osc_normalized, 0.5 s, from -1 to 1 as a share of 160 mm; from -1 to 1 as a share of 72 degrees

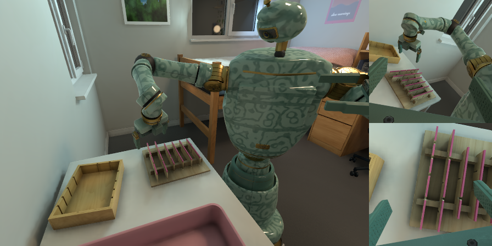R 367 -449 173, -35 -27 -90, -83 54 16, 110. L 432 51 409, -19 -98 -7, -95 16 28, 110. Base. Camera 892 -161 520, -86 -25 -44, -27 96 -1

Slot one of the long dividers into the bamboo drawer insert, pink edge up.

[-0.145, -0.108, -0.125, -0.255, 0.091, -0.228, -1.00, 0.000, 0.000, 0.000, 0.000, 0.000, 0.000, -1.00, 0.000, 0.000, 0.000]
